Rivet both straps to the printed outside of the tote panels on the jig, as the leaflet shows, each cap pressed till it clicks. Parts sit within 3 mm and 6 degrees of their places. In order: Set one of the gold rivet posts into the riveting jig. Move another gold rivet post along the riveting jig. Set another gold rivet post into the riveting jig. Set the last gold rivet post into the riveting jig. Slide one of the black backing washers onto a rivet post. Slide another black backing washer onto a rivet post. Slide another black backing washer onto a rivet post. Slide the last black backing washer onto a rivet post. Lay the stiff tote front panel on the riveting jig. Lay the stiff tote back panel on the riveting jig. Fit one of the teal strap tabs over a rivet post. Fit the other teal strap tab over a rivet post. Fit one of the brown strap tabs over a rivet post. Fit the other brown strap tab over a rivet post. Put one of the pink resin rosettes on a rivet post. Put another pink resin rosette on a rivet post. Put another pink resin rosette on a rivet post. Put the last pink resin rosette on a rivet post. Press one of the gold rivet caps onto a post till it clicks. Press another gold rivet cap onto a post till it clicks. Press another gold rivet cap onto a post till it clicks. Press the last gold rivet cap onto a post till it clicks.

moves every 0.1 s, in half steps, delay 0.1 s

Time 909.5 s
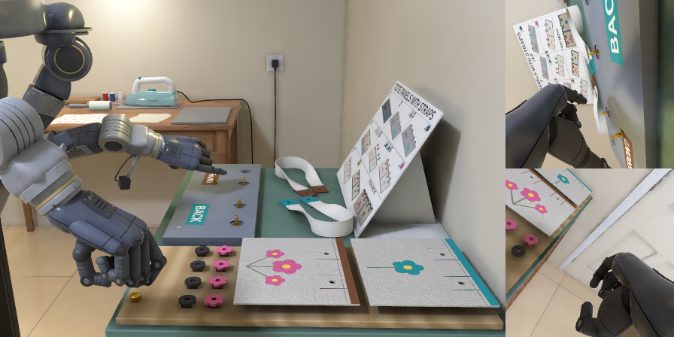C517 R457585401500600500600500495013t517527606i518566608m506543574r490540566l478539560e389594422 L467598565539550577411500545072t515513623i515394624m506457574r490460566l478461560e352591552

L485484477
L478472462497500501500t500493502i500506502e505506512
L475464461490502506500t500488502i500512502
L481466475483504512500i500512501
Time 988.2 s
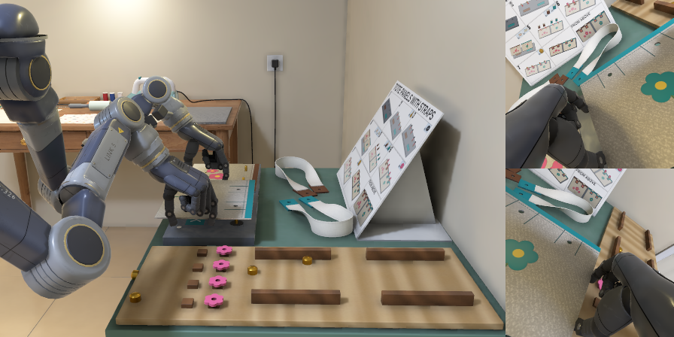C517 R469600493502599510600499495039t513510625i514583626m506544571r491540563l479539556e434582416 L472600553502599490400502504043t513493624i513413625m506456573r490460565l478461558e394598531

R496524527t502499500i501503500m500500497r499501498l500501498 L498524521
R496516512t503498500l500501499 L497516505
Rt503497500i501502500m500500501r500501500l500500501
Ri501502500m500500502r500500502l500500502
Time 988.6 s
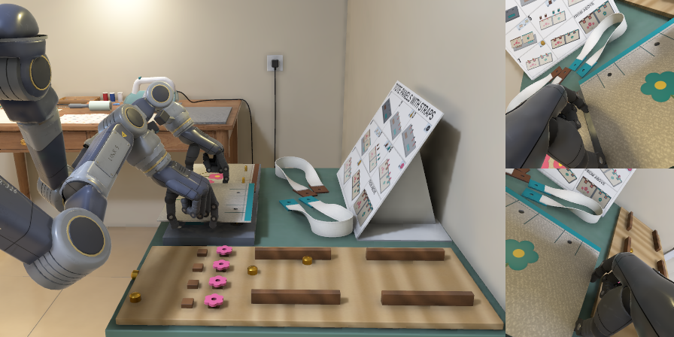C517 R469604498502599510600499495040t513509624i514585626m506544568r490541560l479540554e433581420 L472604558501599490400502505043t513493624i513413625m506456573r490460565l478461558e393598531

Rt502497500i501503500m500500503
Rr500499502l500500502 L500500496
R500504500m500500502r500500502 L503506495500502500500
R500510500500502500500m500500502l500499502 L505510494500504500500
R499510497r500500501 L504510493
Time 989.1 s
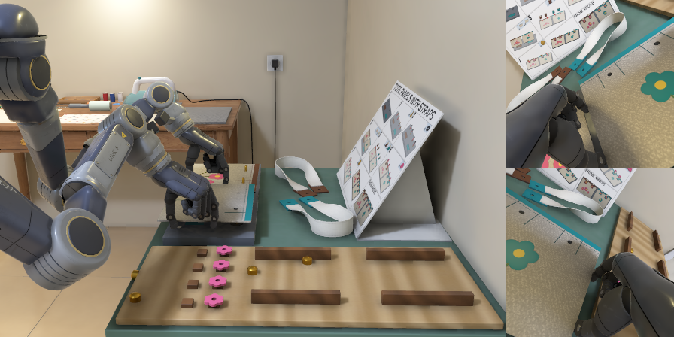C517 R469605498502599511600499495043t513507624i514586626m506544571r490540563l478540557e433581420 L472605558501599490400502505044t513493624i514413625m506456573r490460565l478461558e393598531

R498508499 L499508493
R498508499501500498500r500500501 L498508495
R497508501 L498508495
R497506501 L498506495
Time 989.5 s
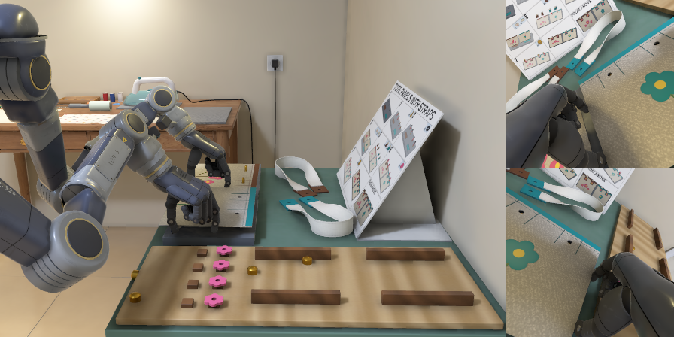C517 R469607498502599510600498494043t513507624i514586626m506544572r490540564l478539558e432582420 L473607558501599490400502506044t513493624i514413625m506456573r490460565l478461558e393598530

R498504499m500500501 L498504495
R498502499 L498504495
R498500499i501502500
R499500497 L499500497
